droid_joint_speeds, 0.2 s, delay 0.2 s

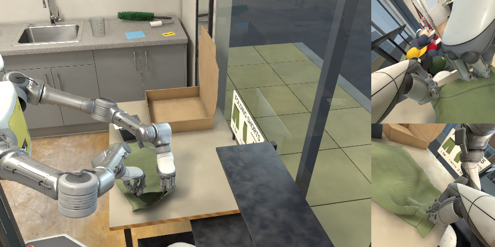R joints 79 68 -90 124 -133 54 -110, 526 -180 88, 1 -4 -100, 94 34 -1, 0, tips 17 44 134, 25 53 135, 9 57 135, -11 52 131. L joints 67 8 -54 72 75 -63 -23, 646 -197 88, -1 -5 -100, -4 100 -5, 0, tips 17 -42 135, 26 -54 136, 5 -51 135, -11 -51 131. Torso joints 755. Base. Camera 474 -1244 1139, 20 80 -57, 97 -24 0

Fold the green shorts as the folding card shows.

[0.02, -0.01, 0.00, 0.01, 0.01, 0.03, 0.00, 1.00, 0.000, 0.000, 0.000, 0.000, 0.000, 0.000, 0.000, 0.000, 0.000, 0.000, 0.000, 0.000, 0.01, 0.01, 0.01, 0.01, 0.00, -0.01, 0.01, 1.00, 0.000, 0.000, -0.005, 0.000, 0.000, 0.000, 0.000, 0.000, 0.000, 0.000, 0.000, 0.000, 0.000, 0.000, 0.000, 0.00]
